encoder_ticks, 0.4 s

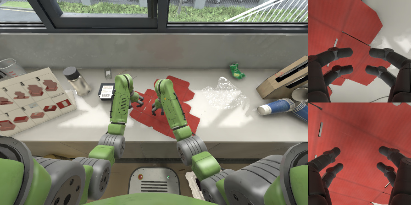R joints -20 -1 46 62 128 137 60, 499 -43 33, 0 0 -100, 1 100 0, 73, tips 18 -44 147, 18 45 147, -18 44 147, -18 -44 147. L joints -4 11 21 82 133 137 44, 550 139 40, 10 -10 -99, 1 100 -10, 27, tips 18 23 129, 18 -20 129, -18 -20 129, -18 19 129. Torso joints 704. Base. Head 1 56. Camera 104 2 738, 56 1 -83, 2 -100 0
1815,2040,2569,2758,3505,3605,2725,73,18,-44,147,18,45,147,-18,44,147,-18,-44,147,1997,2172,2283,2983,3566,3608,2551,27,18,23,129,18,-20,129,-18,-20,129,-18,19,129,704,0,0,2048,2059,2686

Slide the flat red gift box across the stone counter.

1815,2040,2569,2758,3505,3606,2725,73,18,-45,147,18,45,147,-18,44,147,-18,-44,147,1971,2390,2163,2797,3669,3372,2706,33,18,24,131,18,-25,131,-18,-25,131,-18,25,131,704,0,0,2048,2060,2686
